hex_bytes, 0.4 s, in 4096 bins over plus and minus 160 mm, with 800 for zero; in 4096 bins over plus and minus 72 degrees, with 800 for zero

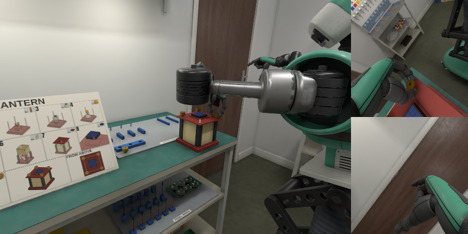R 481 86 1232, -40 76 51, -47 -65 60, 72, tips 16 -12 123, 15 106 123, 6 44 74, -10 40 66, -21 39 59. L 198 260 889, 0 100 0, -96 0 -27, 18, tips 15 -30 124, 24 -63 125, 6 -63 125, -10 -41 57, -21 -41 52. Base. Camera 416, 1 30 95, 100 -4 0

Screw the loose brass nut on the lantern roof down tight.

80080080080080080040C8008008008008008008008008008008008008008008008047FC80080B7F9C13F7180386681D8137BD8168027BF819800800800800800800800800800
